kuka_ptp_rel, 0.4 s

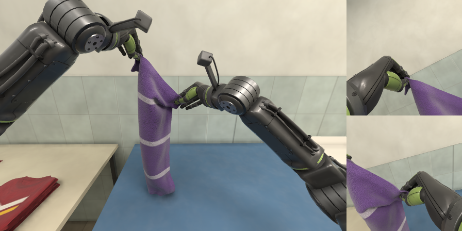R joints 90 26 -49 99 43 -69 94, 591 -18 1184, 45 75 -49, 89 -33 33, 0, tips 14 39 124, 21 50 126, 4 50 126, -13 47 122, -27 49 110. L joints 114 29 -59 87 39 -71 54, 591 110 1330, 81 -16 -56, -57 -2 -82, 0, tips 15 -38 123, 22 -47 125, 4 -45 124, -12 -47 122, -28 -49 109. Torso joints 272. Base. Head 0 18. Camera 116 0 1285, 95 0 -31, 0 -100 0

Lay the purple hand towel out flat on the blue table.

R: PTP_REL {A1 -4.43, A2 -1.70, A3 0.53, A4 0.18, A5 -0.51, A6 5.32, A7 6.61}
L: PTP_REL {A1 0.08, A2 -0.05, A3 0.02, A4 -0.10, A5 0.05, A6 -0.02, A7 -0.06}
